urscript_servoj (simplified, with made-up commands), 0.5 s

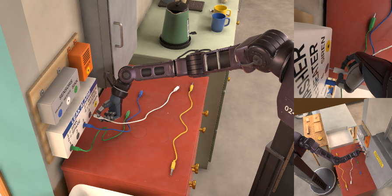R joints -11 51 27 62 83 -58 128, 391 -585 97, 97 6 -25, -25 6 -97, 3, tips 16 27 91, 19 47 92, 5 38 53, -9 37 47, -19 35 43. Torso joints 888. Base. Camera 840 211 991, -49 -57 -66, -76 65 0
servoj([-0.1935, 0.8880, 0.4736, 1.0790, 1.4508, -1.0107, 2.2412])
rq_move(246)
set_thumb([0.016, 0.027, 0.091])
set_index([0.019, 0.047, 0.092])
set_middle([0.005, 0.038, 0.053])
set_ring([-0.009, 0.037, 0.047])
set_little([-0.019, 0.035, 0.043])
set_torso([0.888])
set_base([0.000, 0.000, 0.0000])

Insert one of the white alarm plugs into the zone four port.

servoj([-0.1410, 0.9039, 0.4538, 1.0076, 1.4640, -1.0308, 2.2038])
rq_move(255)
set_thumb([0.018, 0.035, 0.087])
set_index([0.018, 0.038, 0.087])
